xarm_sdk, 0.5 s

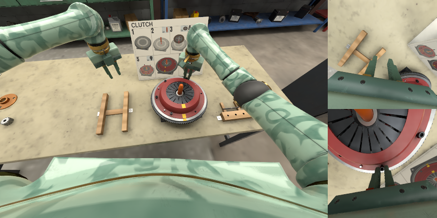R 582 -116 90, 0 0 -100, 37 93 0, 12. L 522 245 159, 1 0 -100, 62 -79 0, 30. Base. Camera 128 2 529, 49 1 -87, 2 -100 0
right.set_servo_cartesian([581.7, -116.0, 90.0, 179.9, 0.1, 158.0])
right.set_gripper_position(94)
left.set_servo_cartesian([521.6, 245.0, 159.1, 179.7, -0.3, 38.2])
left.set_gripper_position(233)
base.move(0.0, 0.0, 0.0)

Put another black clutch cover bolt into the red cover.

right.set_servo_cartesian([581.3, -115.6, 86.3, 179.8, 0.1, 158.0])
right.set_gripper_position(1)
left.set_servo_cartesian([521.5, 244.9, 159.1, 179.7, -0.4, 38.2])
